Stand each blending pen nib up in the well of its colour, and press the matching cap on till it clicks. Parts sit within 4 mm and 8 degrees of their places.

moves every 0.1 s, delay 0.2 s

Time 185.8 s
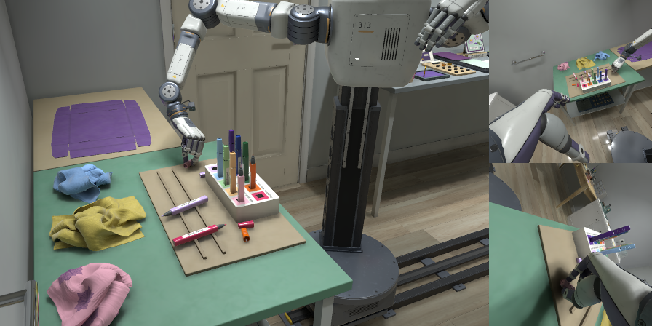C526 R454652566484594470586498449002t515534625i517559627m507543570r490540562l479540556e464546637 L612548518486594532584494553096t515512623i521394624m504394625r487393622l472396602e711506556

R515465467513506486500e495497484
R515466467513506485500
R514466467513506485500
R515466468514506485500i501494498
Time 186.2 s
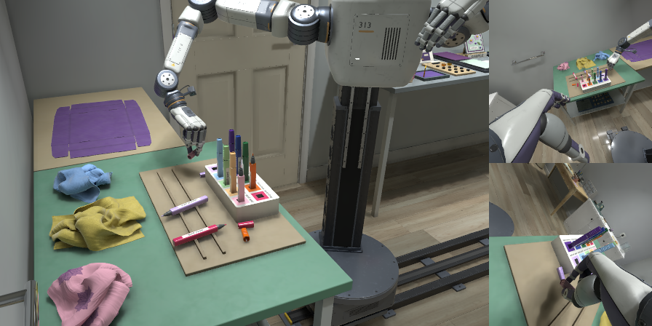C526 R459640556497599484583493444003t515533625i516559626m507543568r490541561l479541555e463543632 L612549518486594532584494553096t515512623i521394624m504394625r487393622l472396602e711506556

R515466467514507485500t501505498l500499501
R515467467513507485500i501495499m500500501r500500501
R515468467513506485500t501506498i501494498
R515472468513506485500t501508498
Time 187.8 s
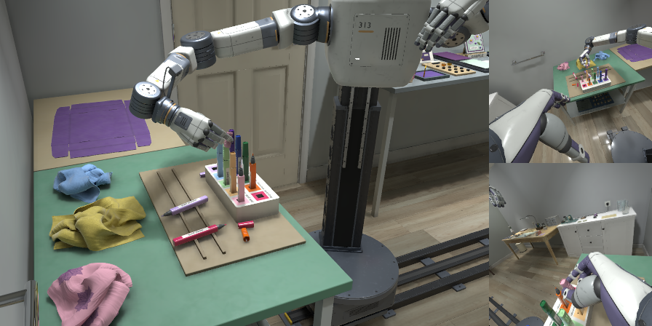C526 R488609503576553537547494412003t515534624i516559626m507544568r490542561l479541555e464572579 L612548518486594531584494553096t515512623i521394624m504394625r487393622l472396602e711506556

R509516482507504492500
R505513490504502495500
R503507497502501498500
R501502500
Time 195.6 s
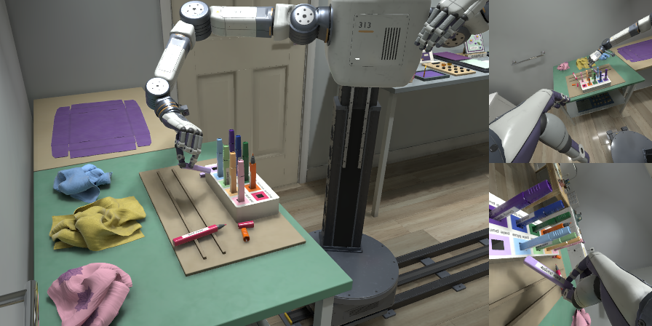C526 R460627513498580440589474462004t515533625i516559626m507545564r490542558l478541552e459551615 L612548518486594532584494553096t515512623i521394624m504394625r487393622l472396602e711506556

R508491518483490504500
R508492518483490504500
R507493517483489504500
R507493517483489504500
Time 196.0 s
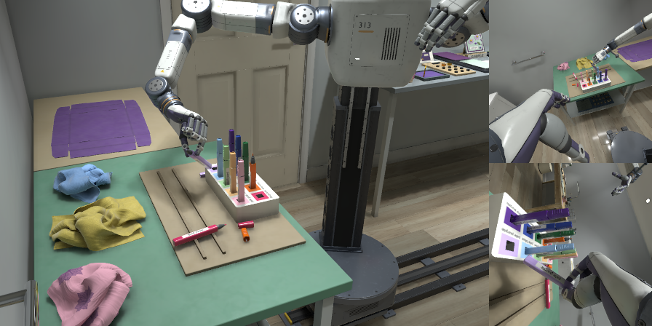C526 R464622520503564423594473482004t515533625i516559626m507545564r490542558l478541552e459547619 L612548518486594532584494553096t515512623i521394624m504394625r487393622l472396602e711506556

R507493517483489504500
R507494517484489504500
R507495517484489504500
R507498517484490504500
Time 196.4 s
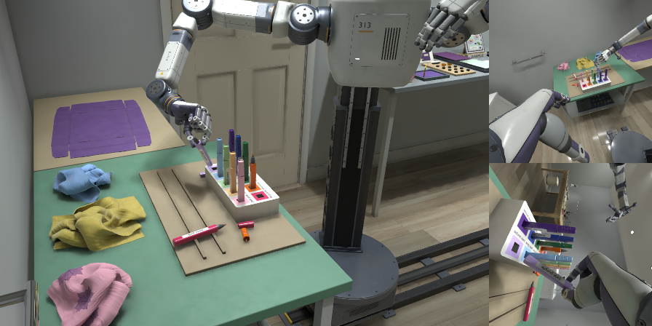C526 R467619526513544411597476503004t515533625i516559626m507545564r490542558l478541552e460546621 L612548518486594532584494553096t515512623i521394624m504394625r487393622l472396602e711506556

R507500516483490504500
R507502516483489504500
R507503516483489504500
R507504515484490504500
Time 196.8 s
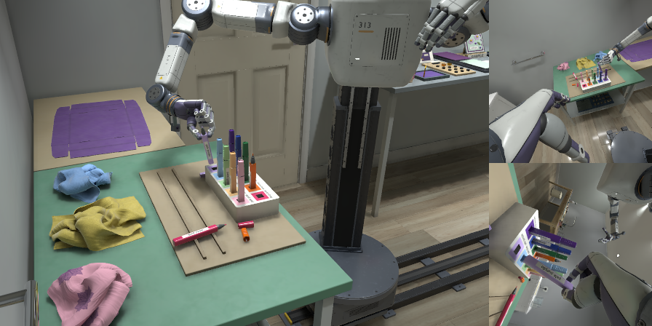C526 R470617533525523406596485522004t515533625i516559626m507545564r490542558l478541552e459548620 L612548518486594532584494553096t515512623i521394624m504394625r487393622l472396602e711506556

R507505514485491504500
R505508511489492503500
R503510508493495502500
R502507503496497501500
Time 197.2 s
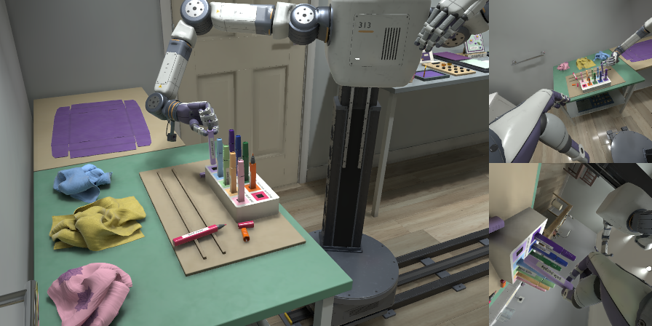C526 R474618539537504407593497537004t515533625i516559626m507545564r490542558l478541552e459552617 L612548518486594532584494553096t515512623i521394624m504394625r487393622l472396602e711506556

R501503501
hold
hold
hold
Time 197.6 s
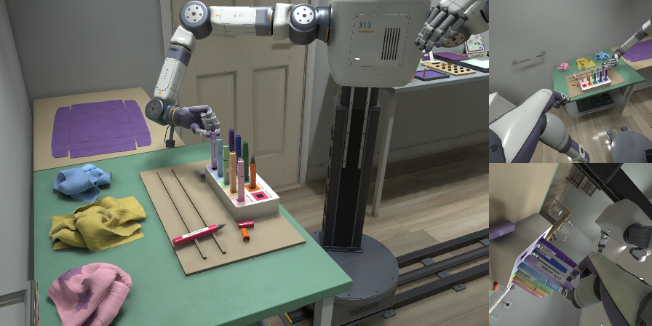C526 R474620541541499409591500541004t515533625i516559626m507545564r490542558l478541552e459553616 L612548518486594532584494553096t515512623i521394624m504394625r487393622l472396602e711506556

R500501500499499500500
R501503501498498500500
R501507501
R500508501
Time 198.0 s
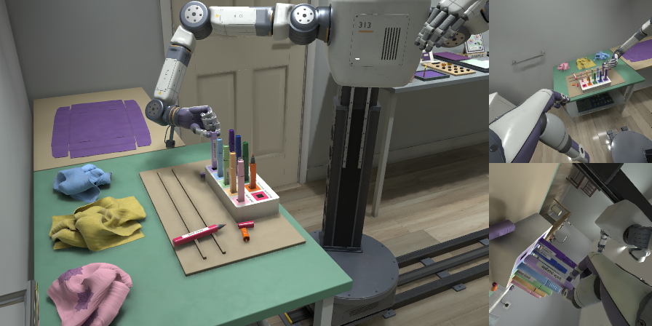C526 R475621541542498409591501542004t515533625i516559626m507545564r490542558l478541552e458554615 L612548518486594532584494553096t515512623i521394624m504394625r487393622l472396602e711506556

R500506500
hold
hold
hold
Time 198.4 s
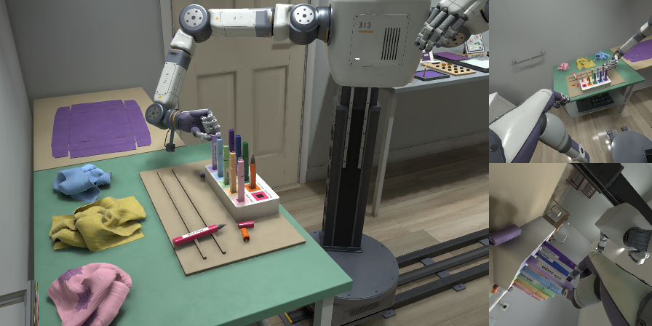C526 R475623541542498409591501542004t515533625i516559626m507545564r490542558l478541552e458556614 L612548518486594532584494553096t515512623i521394624m504394625r487393622l472396602e711506556

R500511500
R500521500
R500523500
R499517500
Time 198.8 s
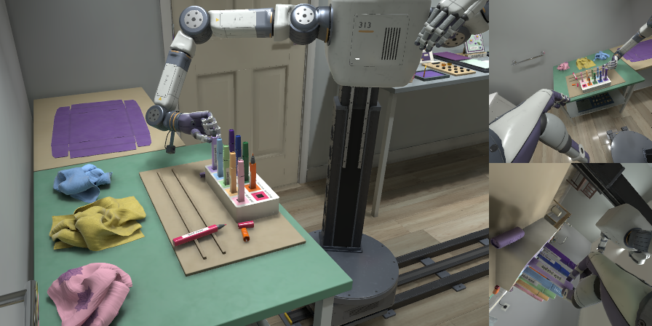C526 R475627541542498409591501542004t515533625i516559626m507545564r490542558l478541552e458559612 L612548518486594532584494553096t515512623i521394624m504394625r487393622l472396602e711506556

R500509500
hold
hold
hold
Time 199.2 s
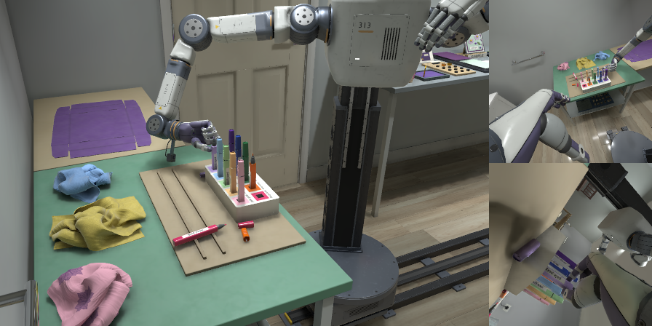C526 R475632541542498409591501542004t515533625i516559626m507545564r490542558l478541552e458562609 L612548518486594532584494553096t515512623i521394624m504394625r487393622l472396602e711506556

hold
R500501500t500504499i501496499
Rt500501500i500499500
R500501500t500498500i500502500
Rt500496500i499504500
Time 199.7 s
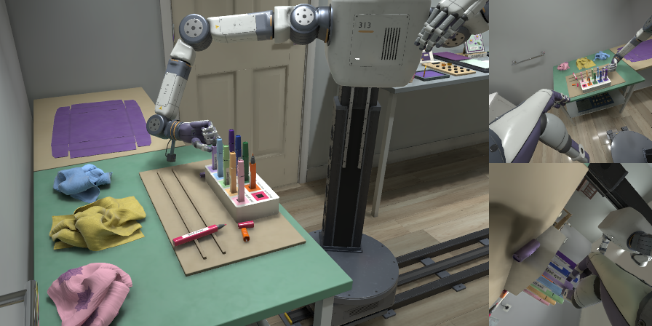C526 R475632541542498409591501542005t515532625i516560626m507545564r490542558l478541552e458562609 L612548518486594532584494553096t515512623i521394624m504394625r487393622l472396602e711506556

Rt500490499i499511499m500500502r500500502l500500502
Rt500481499i499520499m500499505r500498503
Rt500485499i500516499m500500504r500499506l501498505
Rt500491500m500499506
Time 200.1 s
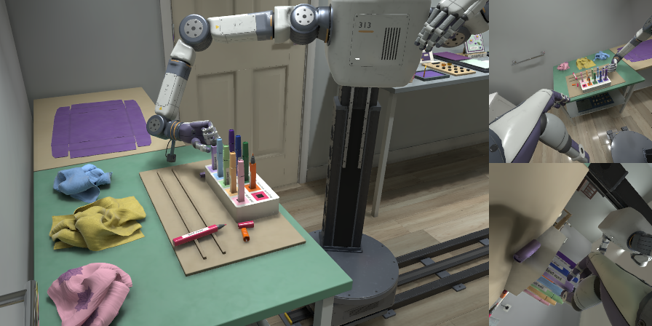C526 R475632541542498409591501542020t515522624i515571626m507545566r490541559l478541553e458562609 L612548518486594532584494553096t515512623i521394624m504394625r487393622l472396602e711506556

Rm500499505r500500504l500500503
Rm500499505l500500502
Rr500500502l500500502
R500499500t500501500
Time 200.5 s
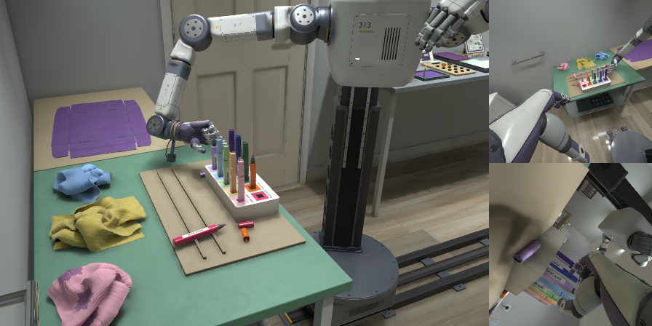C526 R475632541542498409591501542033t515513624i515580625m507543573r490540565l478540558e458562609 L612548518486594532584494553096t515512623i521394624m504394625r487393622l472396602e711506556

R500492500
R500481500
R499471501501500500500
R499463502504500501500
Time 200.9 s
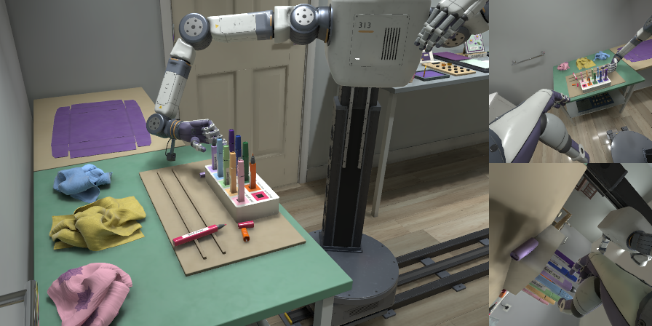C526 R475629541542498409591501542033t515514624i515580625m507543574r490540566l479539559e458560611 L612549518486594532584494553096t515512623i521394624m504394625r487393622l472396602e711506556

R498466503509501503500e503472527
R497477504513501505500
R496492504516502506500
R495503505518502506500
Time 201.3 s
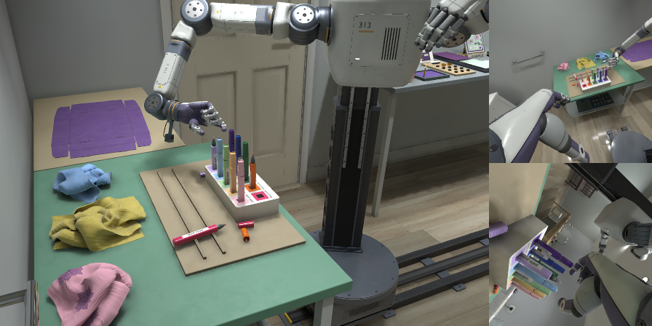C526 R474616542541510409591500541033t515514624i515580625m507543574r490540566l479539559e460549621 L612549518486594532584494553096t515512623i521394624m504394625r487393622l472396602e711506556

R495511504518502506500
R495517504518502506500
R496520504518502506500
R496521505518502506500
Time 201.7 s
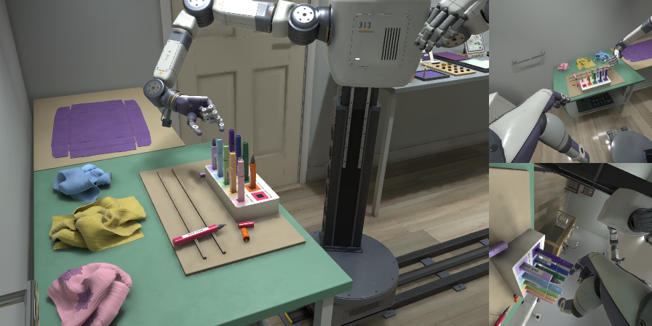C526 R472621544536536414592498538033t515514624i515580625m507543574r490540566l479539559e461544624 L612548518486594532584494553096t515512623i521394624m504394625r487393622l472396602e711506556

R496522504518502507500
R496522504519502507500
R496522504519502506500
R496522503518502506500
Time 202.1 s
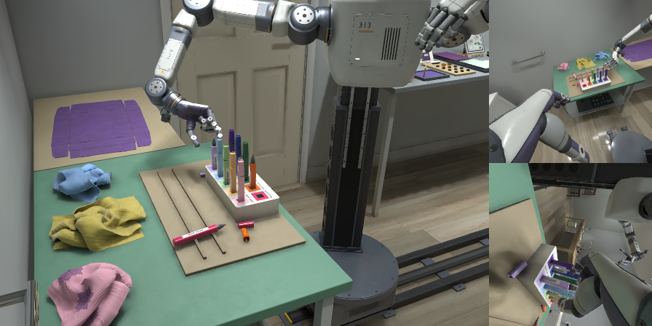C526 R470631547529561426594497535033t515514624i515580625m507543574r490540566l479539559e460544622 L612548518486594532584494553096t515512623i521394624m504394625r487393622l472396602e711506556

R496524503518502507500
R497526503517502506500
R497528503515502505500
R498528502512501504500
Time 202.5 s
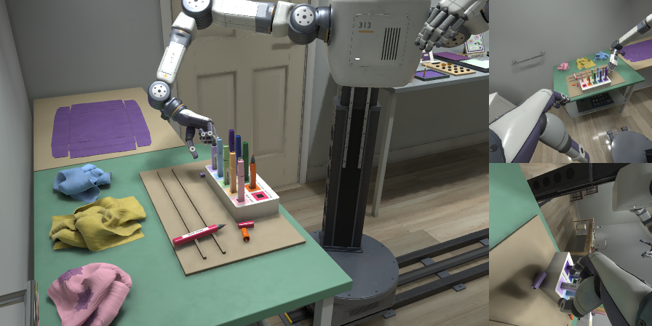C526 R468642549521579443595497531033t515514624i515580625m507543574r490540566l479539559e459547618 L612548518486594532584494553096t515512623i521394624m504394625r487393622l472396602e711506556

R498522501508501503500
hold
hold
R501499500
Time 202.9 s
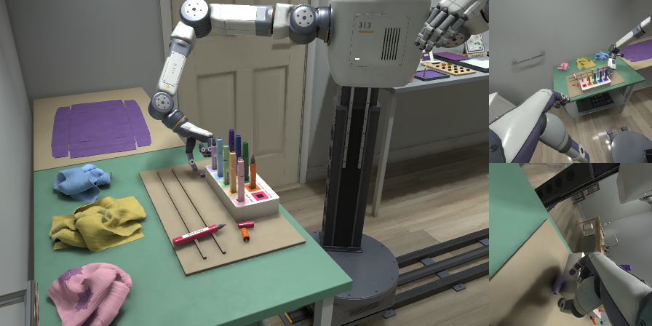C526 R467651550517587453596497529033t515514624i515580625m507543574r490540566l479539559e458552614 L612549518486594532584494553096t515512623i521394624m504394625r487393622l472396602e711506556

R501500500
R500501500
R500508500500499500500
R500514499
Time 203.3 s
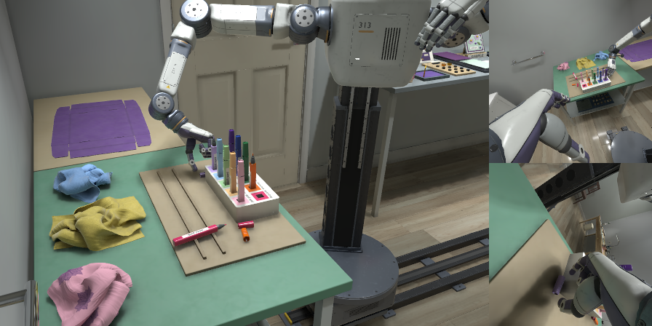C526 R467650550517587453596497529033t515514624i515580625m507543574r490540566l479539559e459552614 L612548518486594532584494553096t515512623i521394624m504394625r487393622l472396602e711506556

R500515499500499499500
R499510500
R500505500
hold
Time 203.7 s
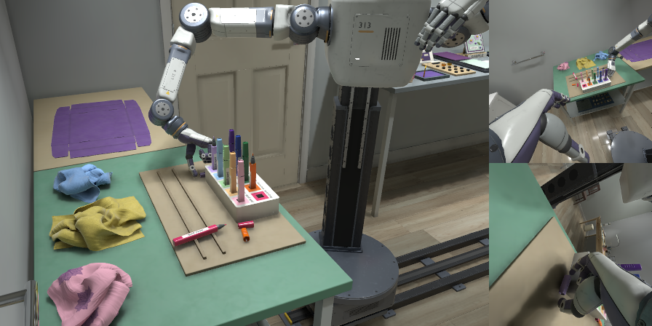C526 R467656549519586453595496531033t515514624i515580625m507543574r490540566l479539559e458556612 L612549518486594532584494553096t515512623i521394624m504394625r487393622l472396602e711506556

hold
R500501500
hold
Rt501511500i500488500
R500500500t501504500i500496500
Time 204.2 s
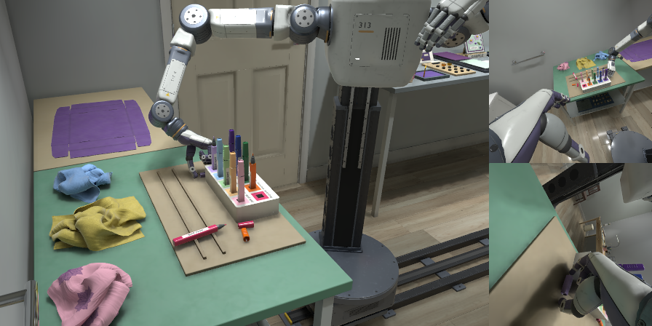C526 R467656550518586453595496530032t514514624i515580625m507543574r490540566l479539559e458556612 L612548518486594532584494553096t515512623i521394624m504394625r487393622l472396602e711506556

Rt501509499i501493499m500500497r500500498l500500498
Rt501513498i501490498r500500497l501500497
Rt501512498m500500497r500500497
Rm500500497r500500497l501501498
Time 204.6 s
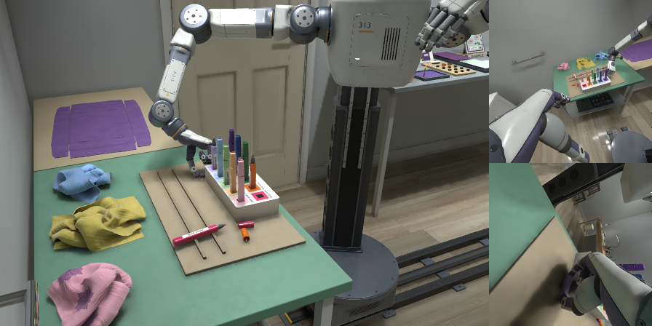C526 R467656549518586453595496531019t515523624i516571624m507543572r490540564l479539558e458556612 L612549518486594532584494553096t515512623i521394624m504394625r487393622l472396602e711506556

R499498501500499500500t501509499i501491499m500500497r500500497l500500498
R498495504500497501500m500500497l500500498
R495494508500493501500t501510498i501490498m500500497r500500497l500500498
R492495513500490501500t501511498i501490498m500500497l500501498
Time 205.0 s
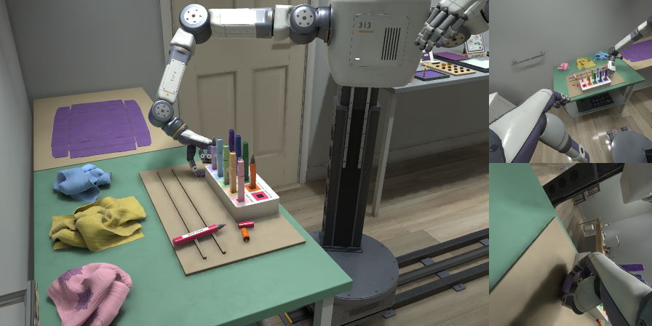C526 R467655550519587453595497532018t515524624i515570625m507544568r490540561l479540555e458555612 L612548518486594532584494553096t515512623i521394624m504394625r487393622l472396602e711506556

R490498515499488501500
R489501516499487502500m500500497r500501498l500501498
R491505514500489502500
R493507511500491501500
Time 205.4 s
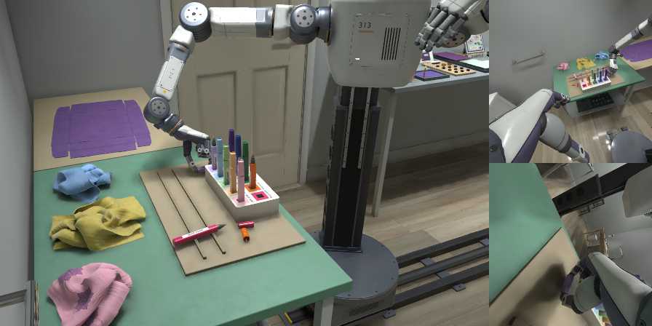C526 R463654556524586456588499547017t515524624i515569625m507544565r490540558l479541553e458555613 L612548518486594532584494553096t515512623i521394624m504394625r487393622l472396602e711506556

R496506506500495500500m500501499r499501499l500501499
R499503503500498500500
hold
R500500500r500501499
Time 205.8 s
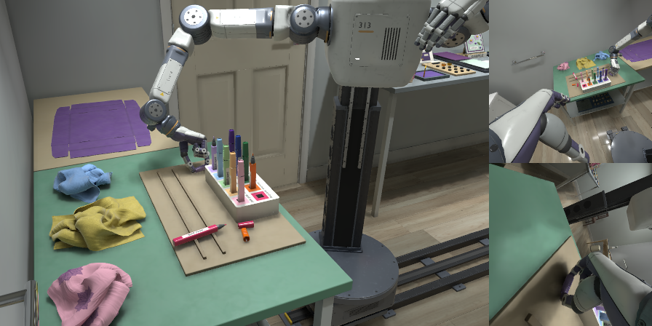C526 R461656559527586458584500554018t515524624i515569625m507544563r490541557l478542551e458556612 L612548518486594532584494553096t515512623i521394624m504394625r487393622l472396602e711506556

hold
Rt501509498i501493499
R500501500t500503500i500497500
Rt500499500i500501500r500499501
R500501500t500496500i500503500
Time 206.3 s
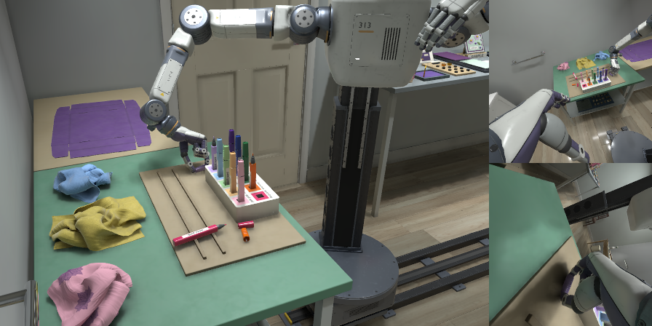C526 R461656559527587458584500554018t514524624i515569625m507545563r490542556l478542551e458556612 L612548518486594532584494553096t515512623i521394624m504394625r487393622l472396602e711506556

Rt500495500i500505500
Rt501492500i500509500m500499505r500500503l500498504
Ri500511500m500500506r500499504l500499503
Ri500510500m500500507l501498505
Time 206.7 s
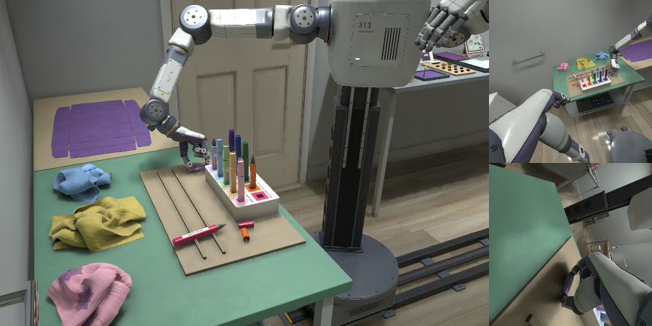C526 R461656559527587458584500554023t514520624i515572625m507544563r490541557l478542551e458556612 L612548518486594532584494553096t515512623i521394624m504394625r487393622l472396602e711506556

Rt501497500i500507500m500500506r500499505l500500503
Ri500500501m500499505l500500503
Ri500496500r500501503l500500502
Rt502498500i500495500r500500502
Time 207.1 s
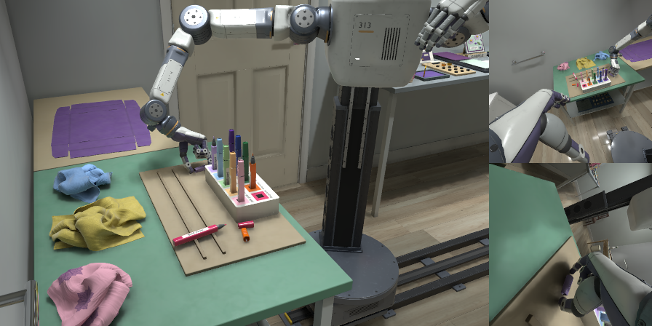C526 R462656559527587458584500554033t514515624i515583625m507544571r490540562l478540556e458556612 L612548518486594532584494553096t515512623i521394624m504394625r487393622l472396602e711506556

R500498499t501503500i500497500l501499502
R500491500t501508500i501494500m500500498r500500499l501499500
R500484500t501513499i501490499m500500497r500500497l501500498
R500487500t500498500i500501500m499500501r500500501l500500501
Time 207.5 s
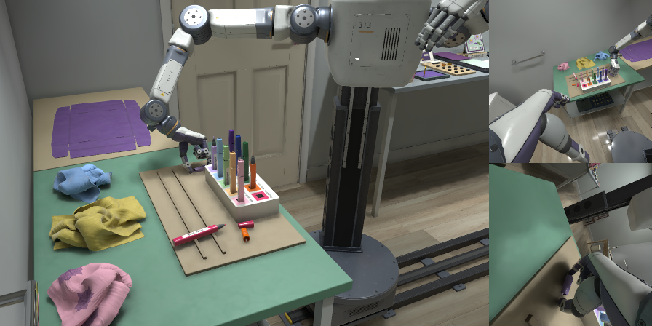C526 R462656559527587458584500554030t515516624i515579625m507543574r490540565l479539559e458555612 L612549518486594532584494553096t515512623i521394624m504394625r487393622l472396602e711506556

R500494500i499504500
Rr500500502l500500502
Rr500500501
hold
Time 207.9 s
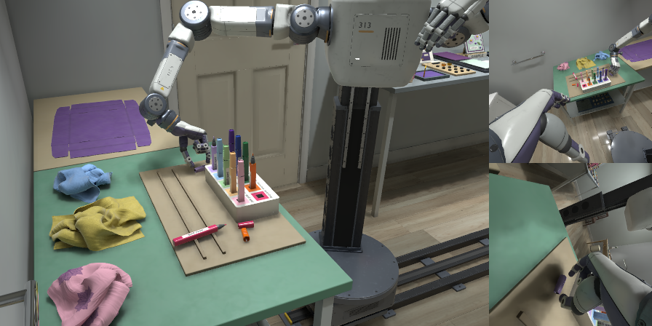C526 R462651559527587458584500554028t515517624i515578625m506543574r490540566l479539559e458553613 L612548518486594532584494553096t515512623i521394624m504394625r487393622l472396602e711506556

hold
R501497500502504500500t500506500i500494500
R501494499505508499500i500490500
R500492499509512498500i500494500
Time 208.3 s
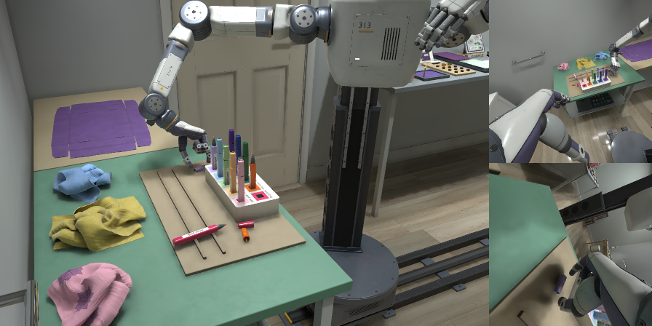C526 R461651559527587458584500554030t515516624i515578625m506543574r490540566l479539559e458553614 L612548518486594532584494553096t515512623i521394624m504394625r487393622l472396602e711506556

R500493499510514498500t500504500i500495500
R500495499511516498500t500504500i500497500
R501498498511517498500
R500499498511517497500i500497500
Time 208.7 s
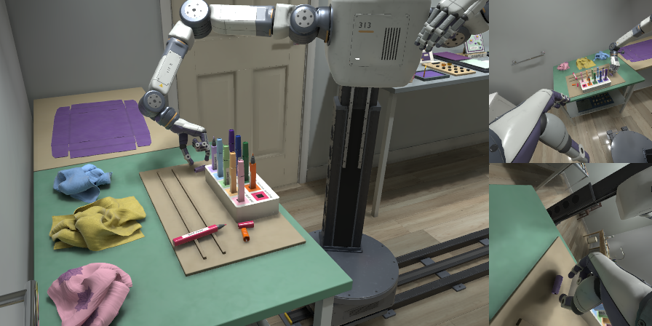C526 R461649559522591465592492538020t515522624i515571625m506543574r490540566l479539559e459551614 L612548518486594532584494553096t515512623i521394624m504394625r487393622l472396602e711506556

R500499498511517497500t500506499i501493499m500501498r500501498l500500499
R500500499511516498500t500502500i500498500m500501500r500501500l500499500
R500500499512517498500t499500500i500501500
R500500499511517498500r500500501l500500501
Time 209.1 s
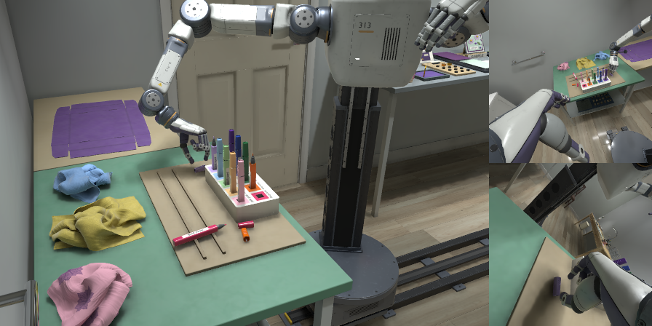C526 R461648559518595475598485512013t515527624i516566625m506543573r490540565l479539559e459551614 L612548518486594532584494553096t515512623i521394624m504394625r487393622l472396602e711506556

R500499498511517498500
R500500498511516498500
R499500498511516497500
R499500498511517497500
